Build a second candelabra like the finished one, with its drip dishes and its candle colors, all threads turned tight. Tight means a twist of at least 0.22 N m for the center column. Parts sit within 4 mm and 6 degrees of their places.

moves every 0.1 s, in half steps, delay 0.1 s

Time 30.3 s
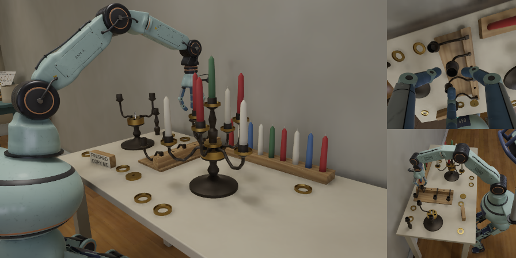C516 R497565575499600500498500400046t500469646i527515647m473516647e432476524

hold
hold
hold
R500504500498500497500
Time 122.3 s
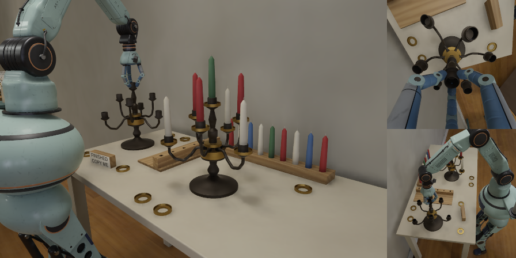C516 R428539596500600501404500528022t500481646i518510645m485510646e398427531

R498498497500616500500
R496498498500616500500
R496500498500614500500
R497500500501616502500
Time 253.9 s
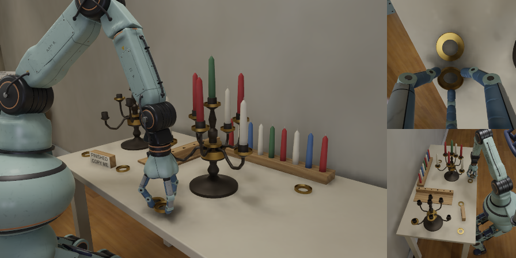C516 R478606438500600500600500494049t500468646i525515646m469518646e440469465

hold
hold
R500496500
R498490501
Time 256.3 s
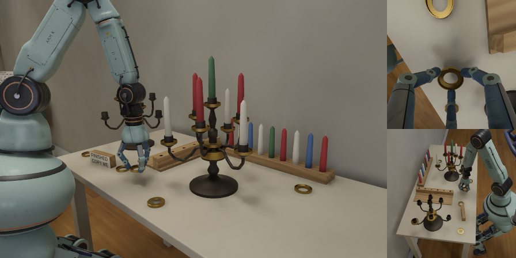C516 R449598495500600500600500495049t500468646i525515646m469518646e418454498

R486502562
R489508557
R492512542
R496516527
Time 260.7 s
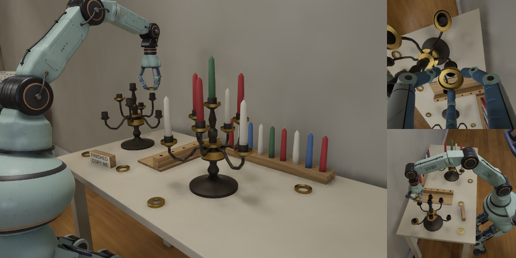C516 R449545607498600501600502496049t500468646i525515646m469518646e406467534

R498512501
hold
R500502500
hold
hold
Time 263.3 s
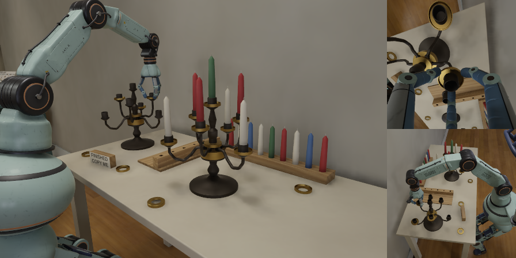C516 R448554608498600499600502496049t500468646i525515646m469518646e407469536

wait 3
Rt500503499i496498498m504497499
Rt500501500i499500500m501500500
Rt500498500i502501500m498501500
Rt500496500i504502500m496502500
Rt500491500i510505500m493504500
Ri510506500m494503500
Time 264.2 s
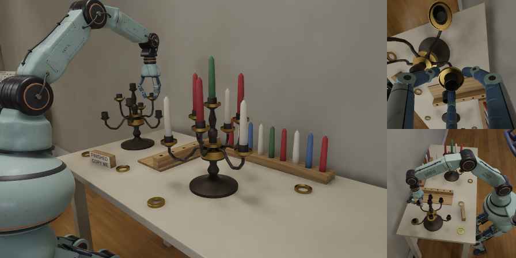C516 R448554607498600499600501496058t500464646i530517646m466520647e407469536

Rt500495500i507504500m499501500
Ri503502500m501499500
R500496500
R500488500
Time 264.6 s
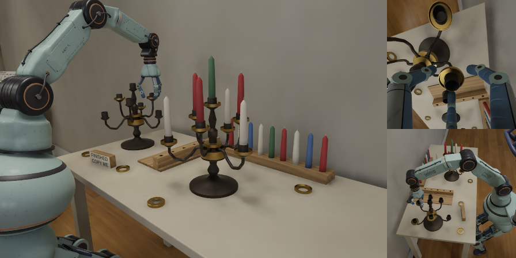C516 R448554607498600499600501496067t500459646i536521646m464521647e406469536

R500476500
R502460499
R508446491500502500500
R518434478500506500500
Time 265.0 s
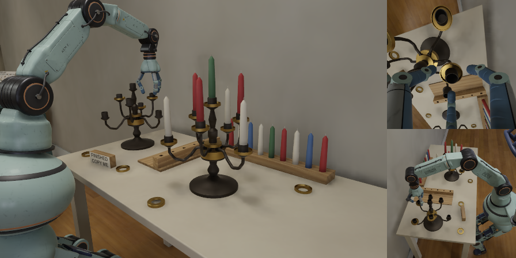C516 R449546607499600499600501495067t500459646i536521646m464521647e406467534

R528440465500508500500
R533460458502510499500
R535480457500510497500
R528502465499508498500
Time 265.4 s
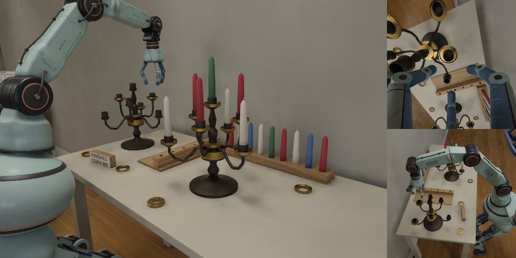C516 R456536598500600500599500488067t500459646i536521646m464521647e406462528

R518518478
R510524490500502500500
R503520498
hold
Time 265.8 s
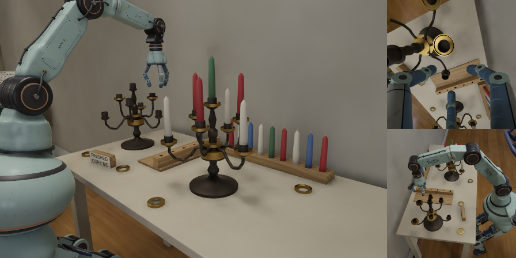C516 R458541595499600500599501486067t500459646i536521646m464521647e407462527

hold
hold
R500496500
R500484500e500486500
R500470500e500468500
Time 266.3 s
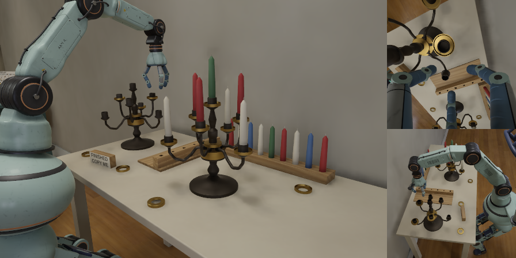C516 R458540595500600500599500486067t500459646i536521646m464521647e407461527

R501456502e500456500
R501448502e500454500
R501446502e500452500
R501450502e500450500
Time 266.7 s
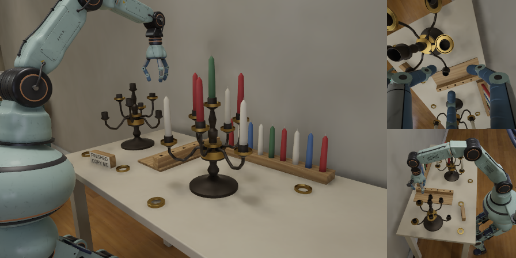C516 R458530595500600500599500486067t500459646i536521646m464521647e407451527

R500456503500500500500e500448500
R500458503e500446500
R500456500e501444502
R500458500500500500500e501444502
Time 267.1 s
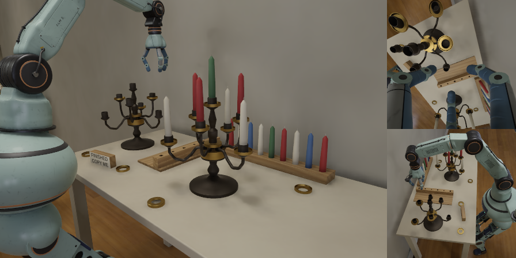C516 R458519596500600501599500486067t500459646i536521646m464521647e407440527

R500464500e501444502
R499476498e504444505
R498496497e504466505
R499504498498500501500e502488503
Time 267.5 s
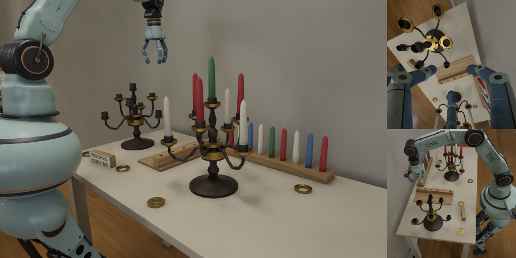C516 R458512596500600501599500486067t500459646i536521646m464521647e408428528

R496506495e501506502
hold
hold
R502496503
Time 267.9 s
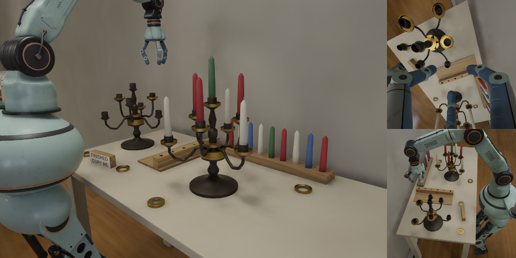C516 R458514595499600500599501486067t500459646i536521646m464521647e408429528

B496503497
B488509489
B476516479
B466523470
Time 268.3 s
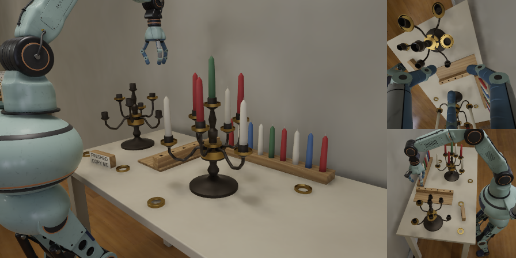C516 R457514592499600500599501484067t500459646i536521646m464521647e404429524

B458529463
B453533459
B451535457
B453534458
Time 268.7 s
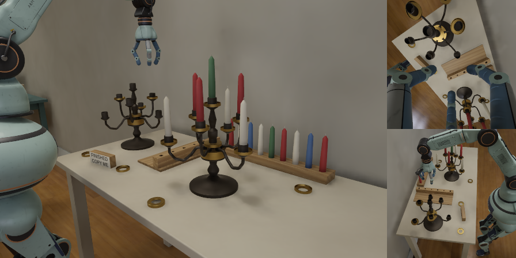C516 R448514573499600500596501473067t500459646i536521646m464521647e387429511

B457531461
B464526468
B472520475
B483512484
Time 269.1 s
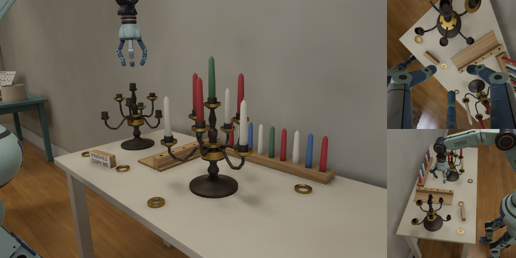C516 R436513556500600500593500462067t500459646i536521646m464521647e371429502

B493504494
hold
hold
hold
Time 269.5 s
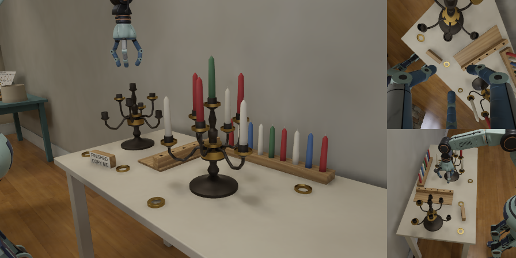C516 R435513554500600500592501461067t500459646i536521646m464521647e369429502

hold
hold
hold
hold
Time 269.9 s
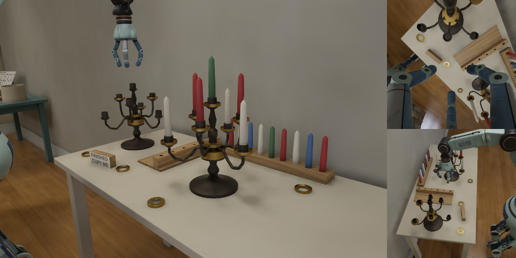C516 R435513554500600500592500461067t500459646i536521646m464521647e369429502

R500492500
R499486498
R498484488
R498490476
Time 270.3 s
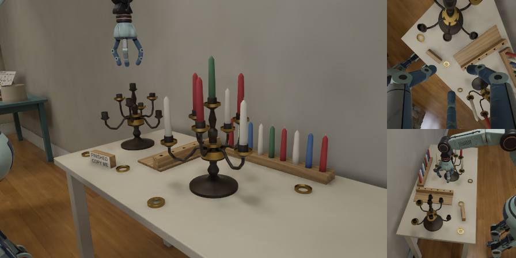C516 R434511553500600500592500461067t500459646i536521646m464521647e368428501

R495506455500498500500
R493524439
R490546421500498500500
R489562409
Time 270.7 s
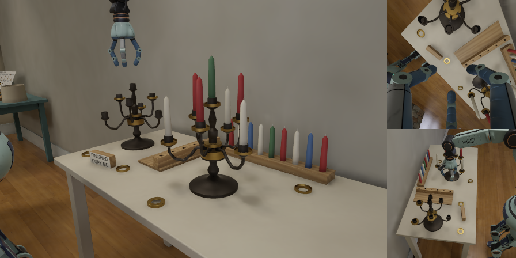C516 R433515543500600501592500462067t500459646i536521646m464521647e365424494

R488570405498496501500
R488572402
R489572403500496500500
R488574402
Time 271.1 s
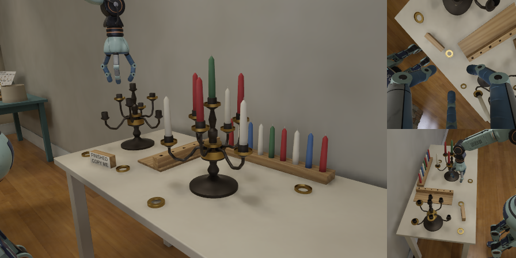C516 R431530522499600500593501464067t500459646i536521646m464521647e365422488

R488574402499498498500
R492572404497496500500
R499570406
R505570404500498500500
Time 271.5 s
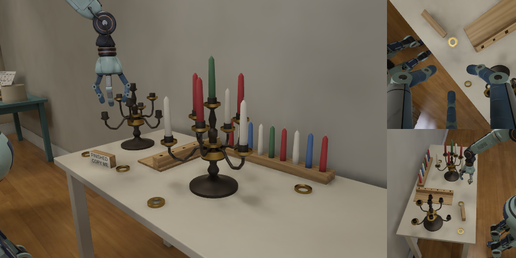C516 R429546501499600500594501466067t500459646i536521646m464521647e371424483

R515568403500498500500
R522566403499496498500
R528566404
R532566405499498498500
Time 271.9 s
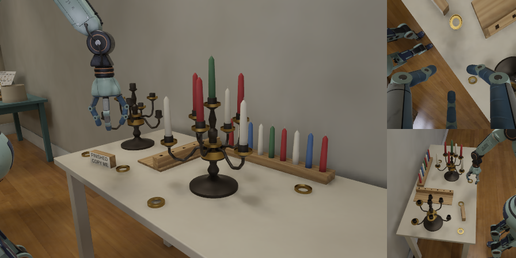C516 R432559482500600501595501468067t500459646i536521646m464521647e379428477

R538566410497498500500
R546566417497496500500
R559566433
R571568448499498498500
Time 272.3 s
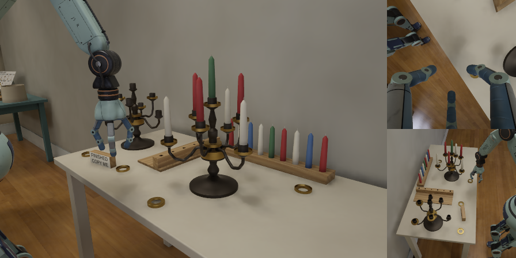C516 R440574462499600500595501470067t500459646i536521646m464521647e393439468

R583568467499498498500
R591568479499498498500
R582566488500498497500
R568566492500498497500
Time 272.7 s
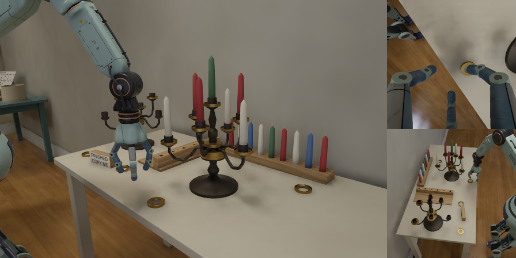C516 R457589453499600500596501471067t500459646i536521646m464521647e406457462

R546558497
R528548500499498498500
R514532502
R504520502
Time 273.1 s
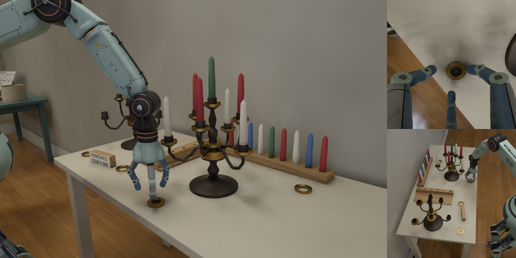C516 R468602452499600500596501473067t500459646i536521646m464521647e414474461

R501508502
hold
R500500500
hold
hold
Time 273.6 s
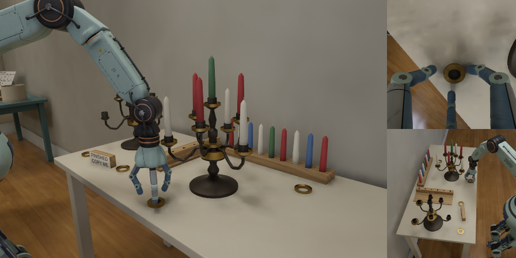C516 R468604452500600500596500473067t500459646i536521646m464521647e414475461

R504502499
R506506498
R507510497
R507508497
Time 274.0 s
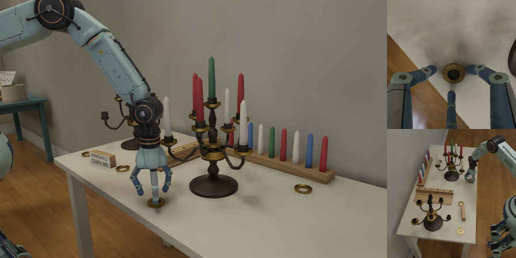C516 R469605452500600500596500473067t500459646i536521646m464521647e414476460

R507508497
R506508498
R504508499
R500508500
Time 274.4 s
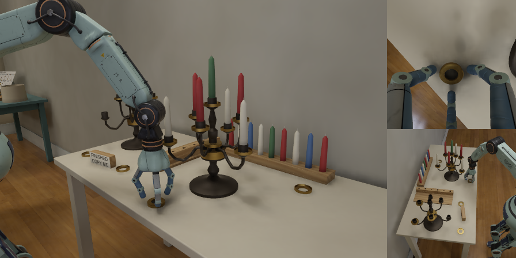C516 R471607451500600500596500473067t500459646i536521646m464521647e415479460

R498508501
R500508500
R500508500
R500508500
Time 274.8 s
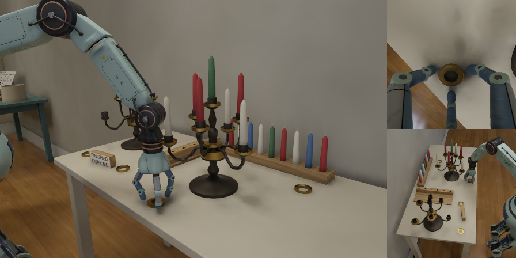C516 R471609451500600500596500473067t500459646i536521646m464521647e415480460

R500508500
R500506500
R500506500
R500500500
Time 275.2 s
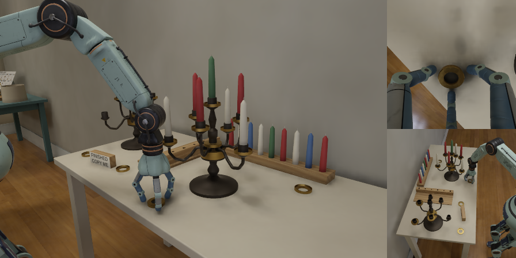C516 R471610451500600500596500473067t500459646i536521646m464521647e416481460

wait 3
Ri499500500
hold
hold
R500502500
R500504500
Ri500499500
hold
R500504500500500500500
R500502500t500505500i496498500m504498500
R500502500
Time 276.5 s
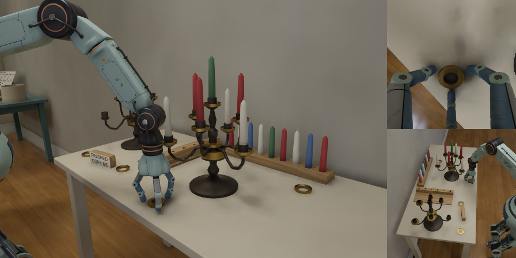C516 R471610451500600500596500473067t500459646i536520646m464520646e416481460

Rm504498500
Rt500505500i496498500m504498500
Rt500505500i496498500m504498500
Rm504498500
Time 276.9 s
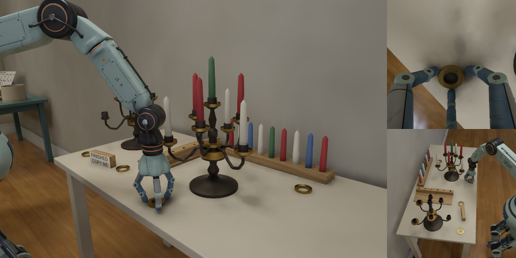C516 R471610451500600500596500473059t500464646i533519646m467519647e416481460

Rt500505500i496498500m504498500
Rt500505500i496498500m504498500
Rt500502500m504498500
Rt500502499m503498499
Rt500505498i493496498m507495498
Rt500507498i492495498m509495497
Ri491495497m509495497
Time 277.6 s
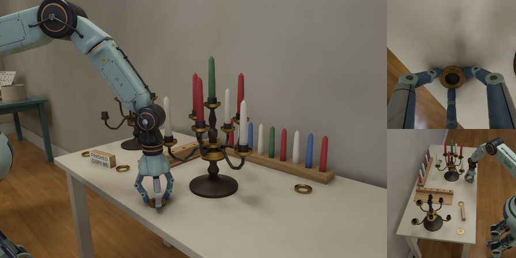C516 R471610451500600500596500473049t500470646i529517646m471517647e416481460

hold
Ri492495498
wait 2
R500498500
R500494500
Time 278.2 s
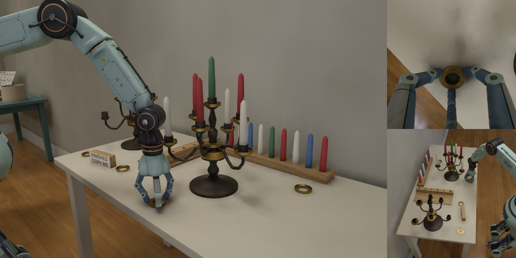C516 R471610451500600500596500473048t500470646i529517646m472517646e416481460

R500488500
R500484500
R500482500
R500484500
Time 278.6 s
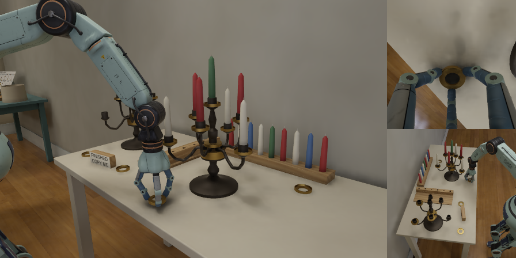C516 R471607451500600500596500473048t500470646i529517646m472517646e415479460

R500490500
R500496500
hold
Rm507494498
hold
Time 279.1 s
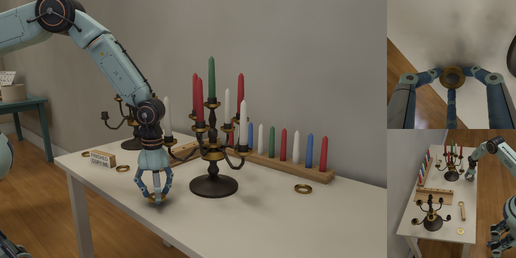C516 R471605451500600500596500473048t500470646i529517646m472517646e415477460

R498500501502502499500
R497500502505502496500
R491498505508500491500
R488498507513500487500
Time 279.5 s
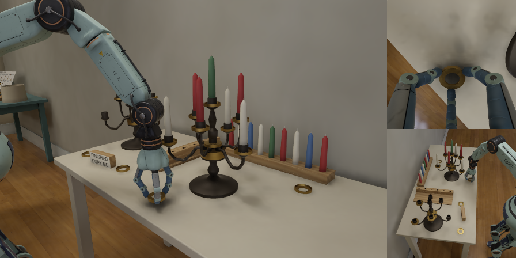C516 R470605452503600503596498472048t500470647i529517646m471516646e414475459

R486498508516500485500
R483498508518500483500
R482498509519500482500
R482498509519500479500
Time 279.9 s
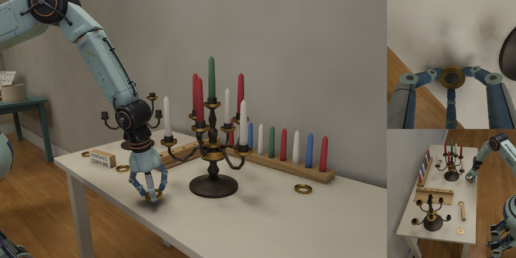C516 R467605454516597516595489471048t500470647i529517646m471516646e412471456

R479498509519500479500
R480498511519500482500
R483498511519500482500
R482500512521500481500
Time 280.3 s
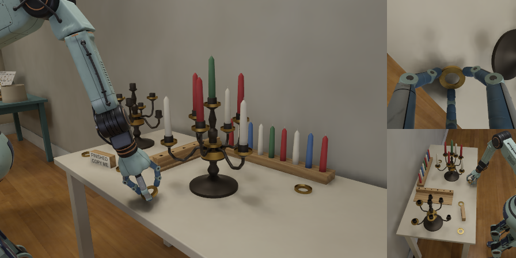C516 R464604457530591529593479469048t500470647i529517646m471516646e411469451

R483500511519500479500
R484498512519500479500
R484498515521500481500
R482500517519498482500
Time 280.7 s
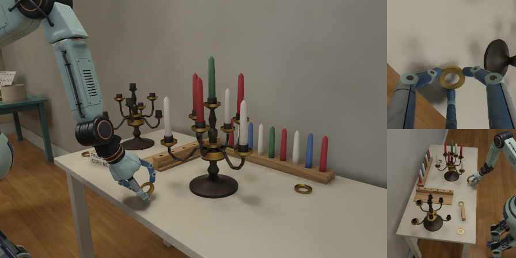C516 R460604460543580541589470465048t500470647i529517646m471516646e410471446

R483500524516498485500t500507498m508496498
R483498534513500487500
R481498543510500490500
R482498551507500492500
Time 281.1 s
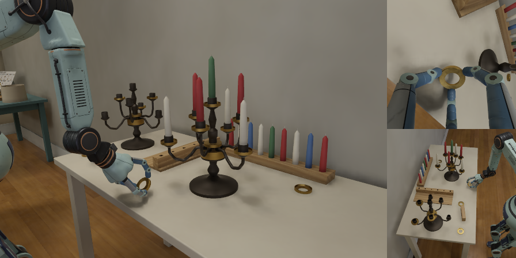C516 R457603467551571548586465462048t500470647i529517646m471517646e411473446

R482498555506500495500
R482498555506500495500
R481498556506500495500
R481498556506500495500
